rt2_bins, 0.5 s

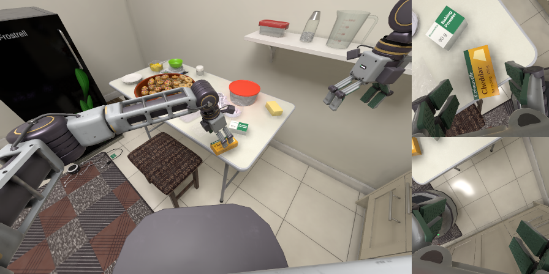R 486 -486 281, 0 0 -100, 0 -100 0, 112. L 574 -112 88, 15 -30 -94, -89 -46 0, 90. Camera 117 -20 565, 69 -5 -72, -8 -100 -1

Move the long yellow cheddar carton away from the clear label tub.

0 128 128 128 128 128 128 0 129 127 126 128 127 125 50
